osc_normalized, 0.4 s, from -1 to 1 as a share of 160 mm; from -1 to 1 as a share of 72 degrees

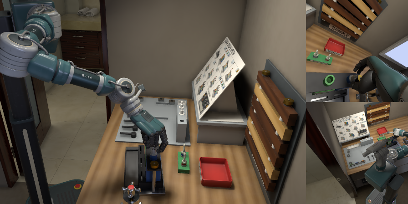R 297 -618 170, 2 -7 -100, 60 -80 7, 29, tips 15 25 125, 24 69 125, 6 69 125, -10 39 64, -22 39 59. Base. Camera -57 -1293 750, 40 78 -47, 89 -45 2

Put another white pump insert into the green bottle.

[0.137, 0.132, 0.250, 0.000, -0.001, -0.007, 0.39, 0.000, 0.000, 0.000, 0.000, 0.000, 0.000, 0.000, 0.000, 0.000, 0.000, 0.005, 0.010, 0.000, 0.000, 0.000, 0.000, 0.000, 0.000]
